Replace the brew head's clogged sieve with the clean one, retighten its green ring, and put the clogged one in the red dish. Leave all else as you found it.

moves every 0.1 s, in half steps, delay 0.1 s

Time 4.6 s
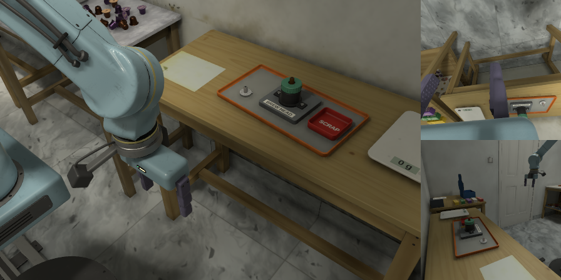C543 R469619351500600500423500564072e410514366

hold
B500496500
B500486500
B500472500
B500460500
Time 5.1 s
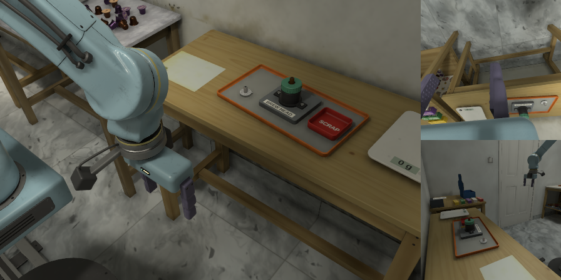C543 R473619347500600499423501564072e414514362

B499450500
B499444500
B500442500
B500443500
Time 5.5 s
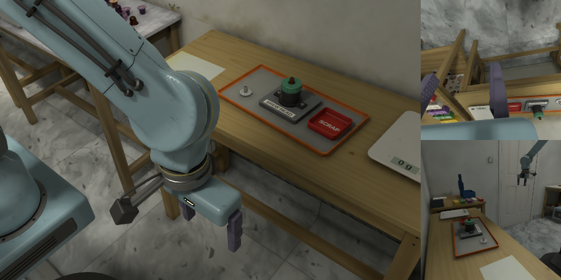C543 R491619332500600499423500564072e432514347

B500448500
B499457500
B499468500
B500481500
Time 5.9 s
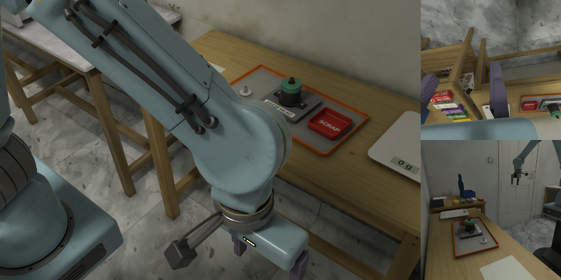C543 R506619318500600500423500564072e447514334

hold
hold
hold
hold
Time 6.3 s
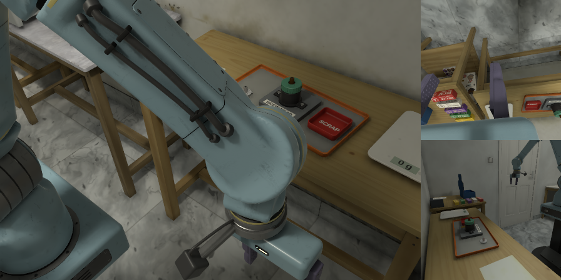C543 R507619318500600500423500564072e448514333

hold
hold
R503500515500506500500
R509500536500512500500
R518500568500524500500
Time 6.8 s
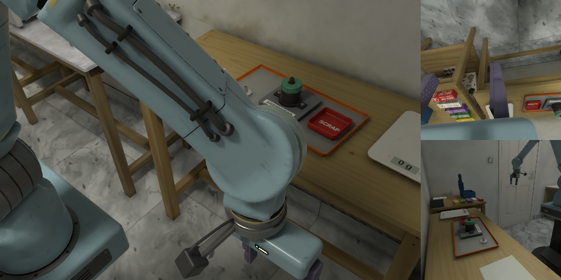C543 R508619320500600500425500566072e449514335

R525500595500536500500
R532500617500550500500
R537500623500560500500
R539500620500570500500
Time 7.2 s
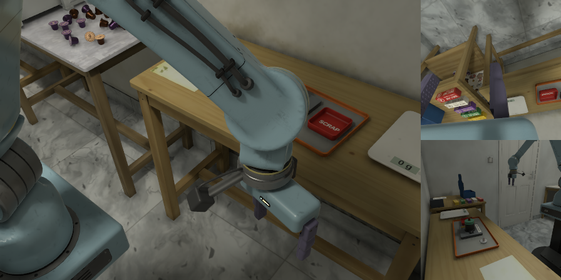C543 R514619342500600499449501586072e453515346

R540500610500574500500
R542502604502580501500
R544502596500584500500
R543500592500588500500
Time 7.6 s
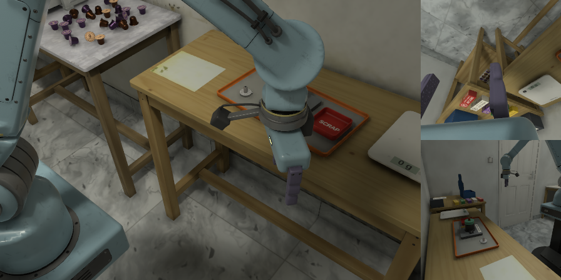C543 R523619366500600499505501600072e460519359

R541500590500592500500
R544500587500596500500
R542500586500598500500e526532562
R539502586501600498500
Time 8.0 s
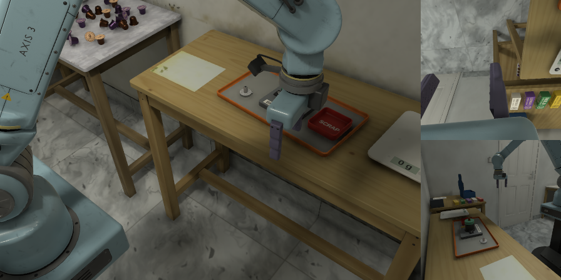C543 R533619386500600499569501572072e466525374

R535502582501600498500
R529500580500602500500
R523500580500602500500
R518502581500602500500
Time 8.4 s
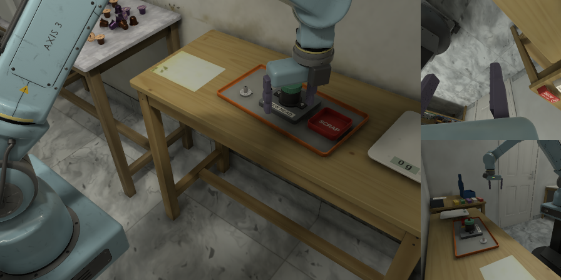C543 R540619404500600499600500504072e469534389

R512502581500602500500
R510500584500600500500
R506500589500596500500
R504502598500590500500
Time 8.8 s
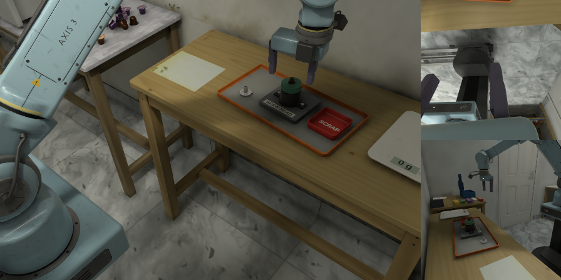C543 R542619423499600500575500434072e468544405

R504504606500580500500
R504516609498566499500
R507534606498554499500
R506564592501542498500
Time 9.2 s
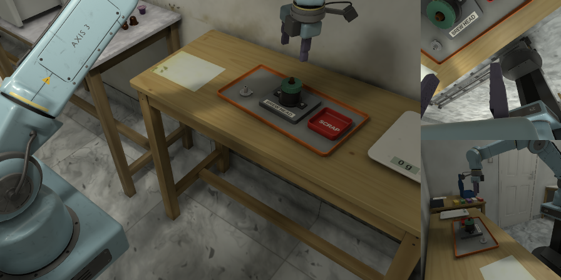C543 R543621446500600499527499404072e469560418

R508588567501530498500
R506596539500516500500e511580530
R503592515500506500500e501566530
R500568503501502498500e496540520
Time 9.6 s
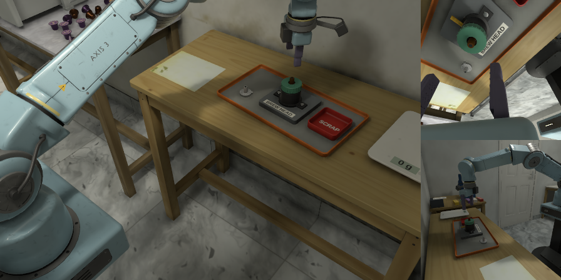C543 R544639459500600499508499400072e472577426

R503540497e499520510
R503518497
hold
hold
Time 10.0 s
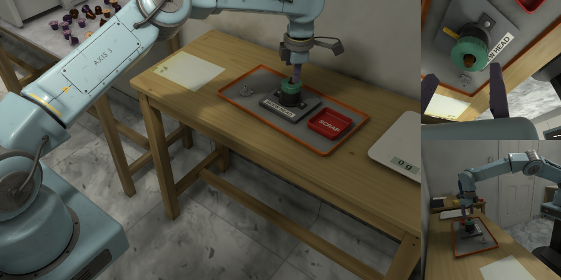C543 R544647459500600500507500400072e471580427

R500502500500500500495
R500508500
R500518500500500500492
R500532500
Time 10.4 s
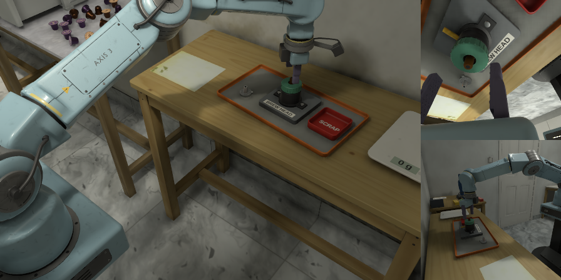C543 R544648459500600500507500400065e471581427

R500542500
R500536500
R500524503500500500497
R499510507
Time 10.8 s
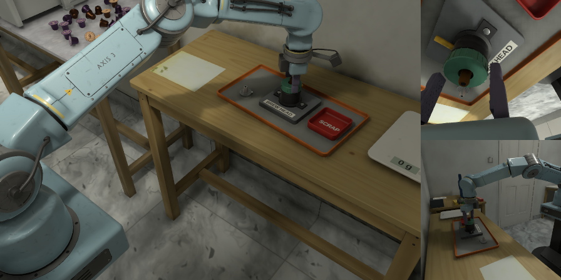C543 R544656459500600500507500400061e472585428

R499504507
hold
hold
R500500500500500500486
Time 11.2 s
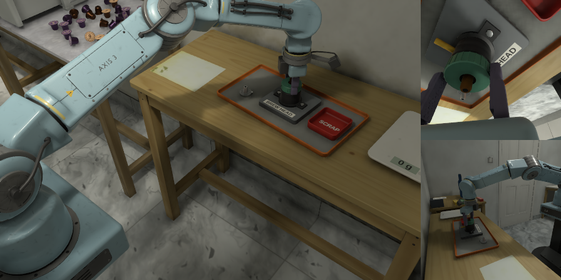C543 R544657460500600500507500400060e472586428

hold
hold
hold
hold
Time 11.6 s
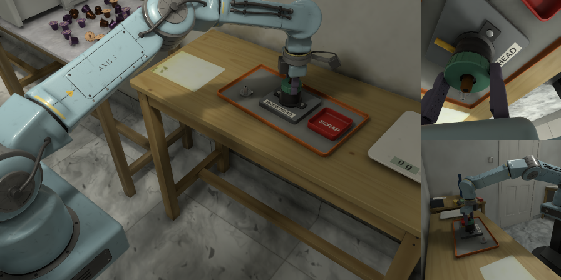C543 R544657461500600500507500400053e472586428

R500500500500500500490
hold
hold
R506500500502480501500
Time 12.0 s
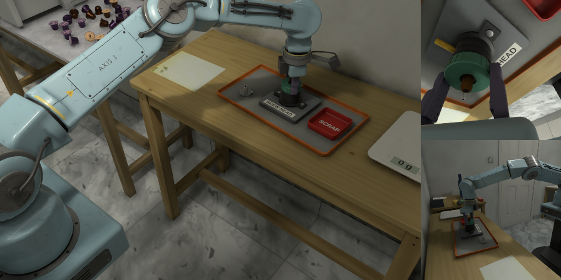C543 R544657461500600500507500400053e472586428

R510500501502456501500
R516500506500428500500
R521500510501404498500
R520500514503392497500
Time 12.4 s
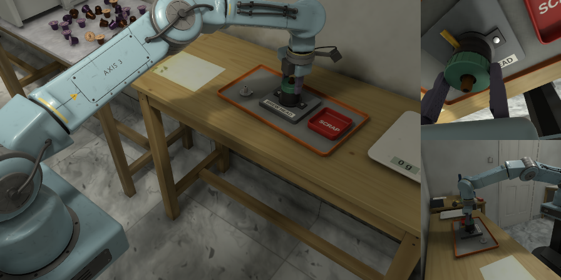C543 R548657462500600499556499417053e477588424

R518500518503390497500
R513498522504392495500
R509498523504392493500
R504498527502390491500
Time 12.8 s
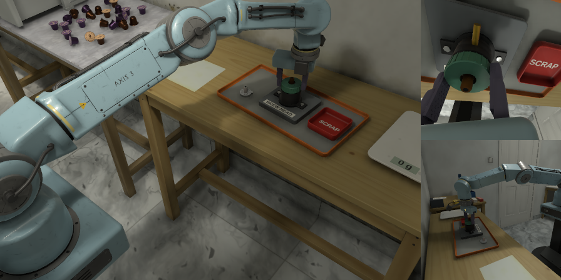C543 R550657466502600502599499485053e482593420

R498496527502390488500
R494496526500390487500
R488496524499390489500
R485498521497392492500
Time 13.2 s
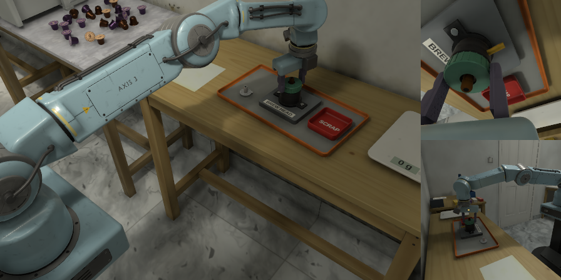C543 R549657471504600504577494563053e483594420

R480498517497394495500
R478500513495396496500
R475500508496394499500
R473498504494396500500
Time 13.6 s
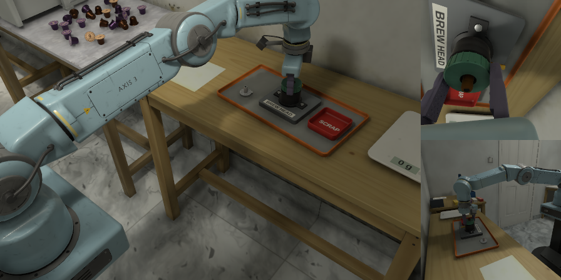C543 R545657474503600503508496600053e481592421

R474500496493396502500
R475500492495396503500
R478500486496394502500
R479498482497392500500
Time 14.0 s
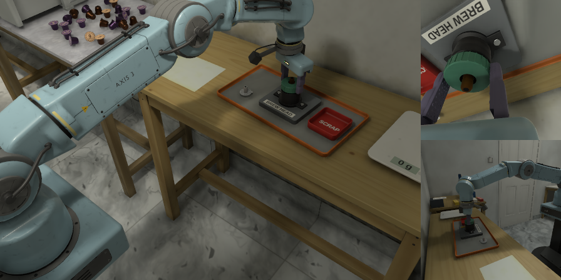C543 R540657472500600501434499575053e480585420

R484498479498392499500
R487498476498392499500
R494498474500392497500
R499498473500392497500
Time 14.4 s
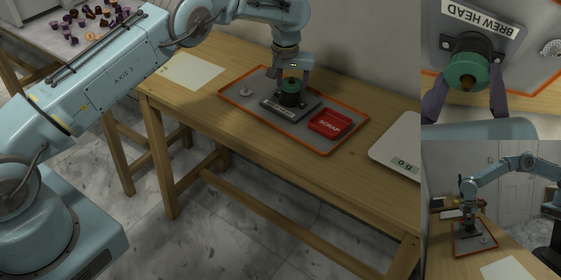C543 R537657467499600501400499501053e482577415

R504498474500394497500
R509498477500396497500
R513498479503396497500
R517498483503398497500
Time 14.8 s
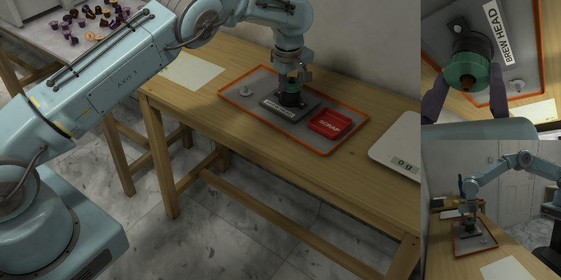C543 R539657462499600499430499429053e486575409

R519496487503400497500
R521496491504404498500
R521498497503406500500e527526471
R520496498503420500500e528528474
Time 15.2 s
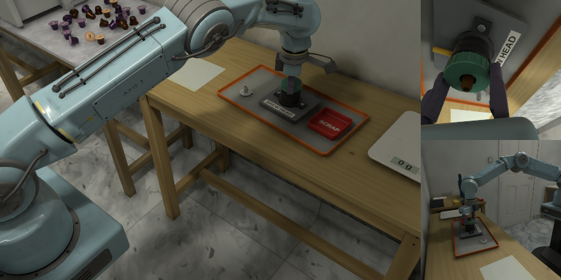C543 R544657460500600499497499400053e491579405

R514496502503440500500
R509496502503464500500
hold
R502496501
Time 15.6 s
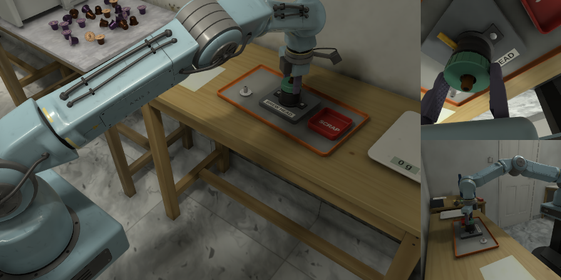C543 R545657461500600498527498404053e493582404

hold
R500500500500500500500
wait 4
R500500500500500500510
hold
hold
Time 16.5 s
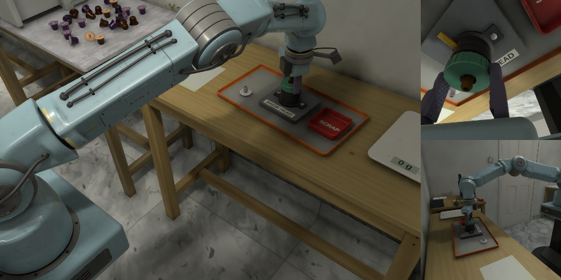C543 R545657461500600498527498404056e493582404

hold
R501498498
R503496497503500500500
R500498494504512501500
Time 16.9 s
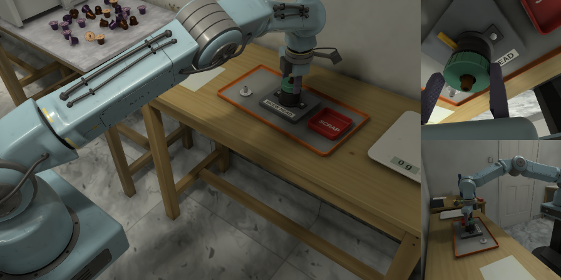C543 R546657460500600499527499404063e493582403

R494500492502530501500
R485500495500554500500e488472505
R479498500500576500500e473464522
R475500505500590500500e471468525
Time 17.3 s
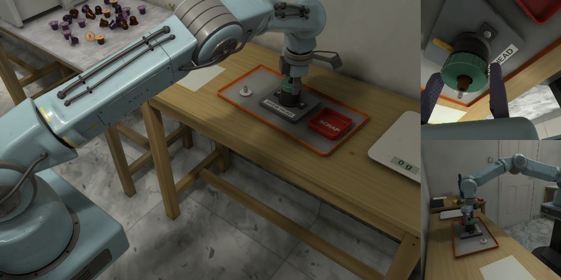C543 R544657459500600500496500400063e490576404

R477500509499596502500
R477500512499598502500
R479500519497602500500
R481500523497604500500
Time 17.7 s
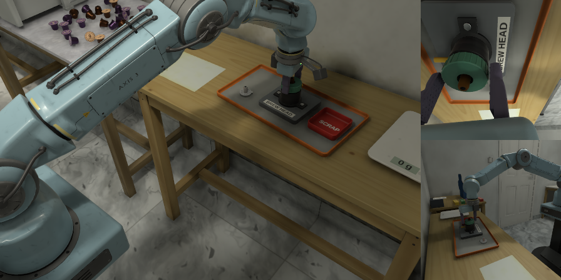C543 R538657461500600500430500428063e485573410

R486500525500606500500
R492500528500606500500
R498500530499608502500
R504502529499608502500
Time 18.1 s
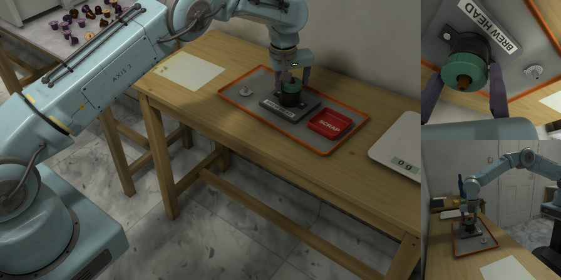C543 R536656467500600500400500501063e480576417

R511500528498610499500
R518500526498612499500
R522502521500612500500
R524502515504608498500
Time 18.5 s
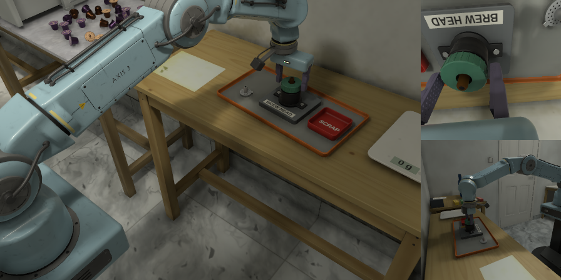C543 R539656473501600500435500576063e479586422

R526498512507604498500
R529498506510602498500
R530500499510600498500
R528496492508602499500
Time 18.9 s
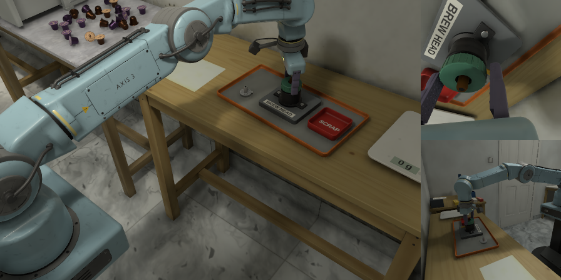C543 R545656475504600504508495600063e481592422

R528498489509602502500
R524500484507604504500
R521500478506606505500
R515500473503608508500
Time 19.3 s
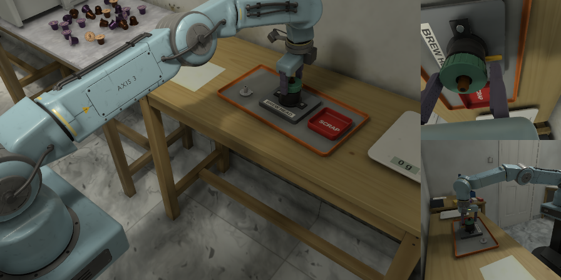C543 R550656472507600506577491563063e482593421

R509502471502608510500
R503502471501608511500
R496502471499608510500
R492504469498610509500
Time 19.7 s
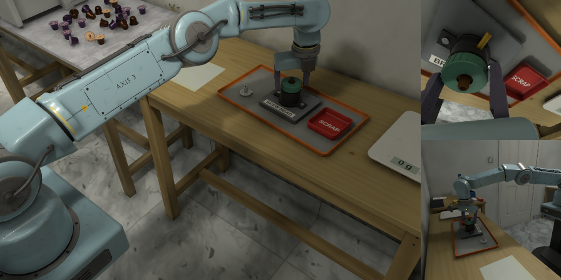C543 R552656466504600503599497486063e482592420

R485502474496610507500
R480502477498608506500
R475500484499606504500
R475498489499598502497
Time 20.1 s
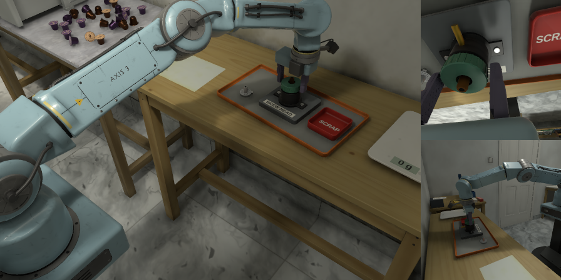C543 R548657461500600500556500417063e477587424

R481500494498578499497
R487500500500550500500
R494500500500522500500
R500502500500506500500
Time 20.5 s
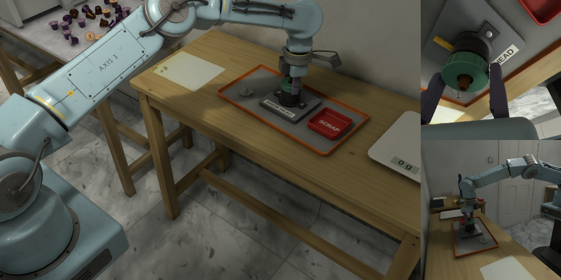C543 R544656460500600500508500400060e473585427

hold
hold
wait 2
R500500503
R499500507500500500486
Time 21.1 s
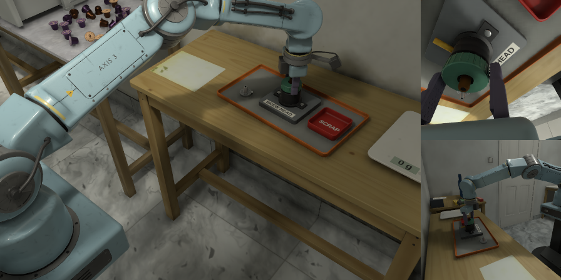C543 R544657460500600500508500400060e473585427

R499500504
hold
hold
R500500500500496500500
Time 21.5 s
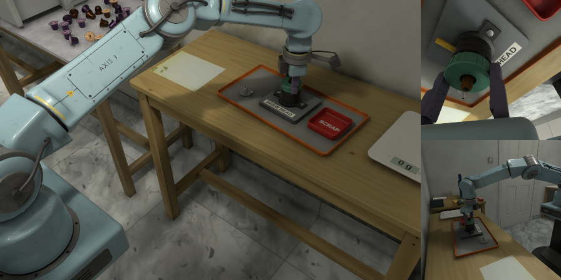C543 R544657460500600500507500400053e473585427

R504500501500480500500
R509500502500458500490
R516500506500428500500
R521500510501404498500
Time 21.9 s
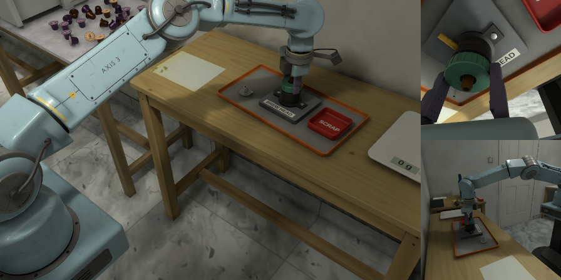C543 R546657461500600500539500408053e476587425

R520500514503394497500
R517498520503392497500
R513498522502392494500
R509498526505390491500
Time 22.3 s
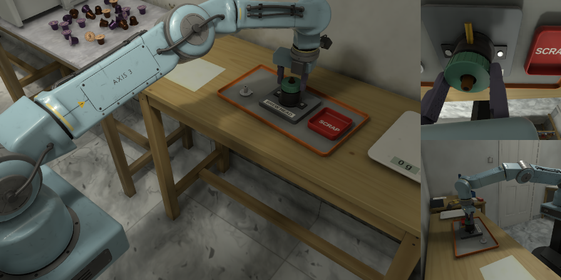C543 R550657465501600501594500465053e482592420

R504496527503390490500
R499496526500390487500
R494496526500390487500
R489496525499390489500
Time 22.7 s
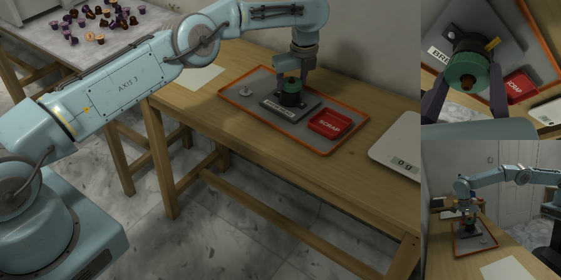C543 R550656470504600504589495546053e483594420

R485498521497392492500
R480498517497396495500
R478498513495396496500
R475498508496396499500
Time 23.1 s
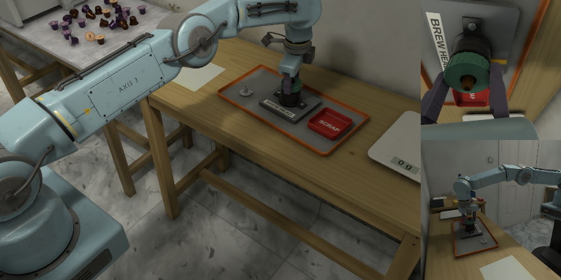C543 R546656474504600503528496596053e482593421

R475498502494396500500
R474498496493394502500
R475498492493396502500
R478498486496394502500
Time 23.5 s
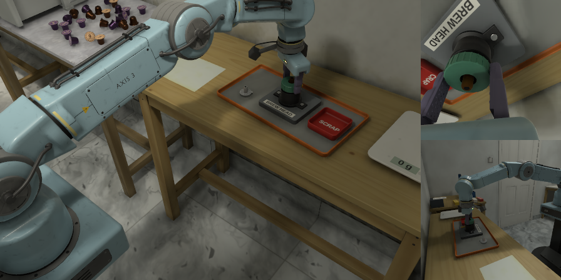C543 R541656473500600501451499587053e481586421

R480498483497392500500
R484498479498390499500
R488498477498390499500
R494498476500390497500
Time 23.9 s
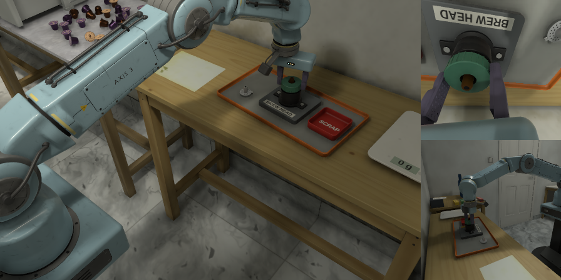C543 R538656469499600500402499522053e482578416

R500498476501392498500
R505498475501392498500
R509498477501394498500
R514498480503398497500
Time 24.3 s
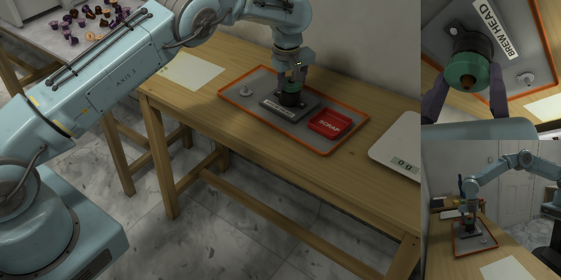C543 R538657463499600499418499443053e485575410

R517498486504400498500
R520498488504400498500
R522498493504402498500
R521498497504406498500e528522477
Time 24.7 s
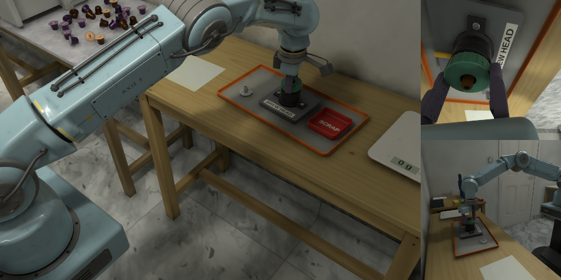C543 R542657461499600499479499402053e490577406

R520496501504422498500e525524477
R516496503504440498500
R510496503504464501500
hold
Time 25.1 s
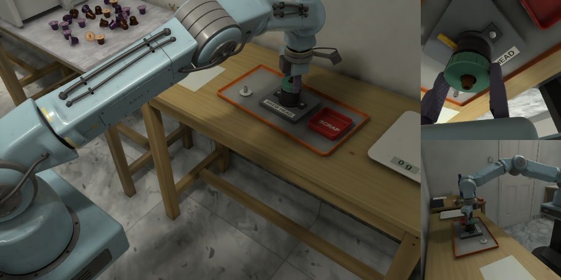C543 R545657461500600498526498403053e493582404

hold
R500500500500500500500
hold
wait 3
R500500500500500500510
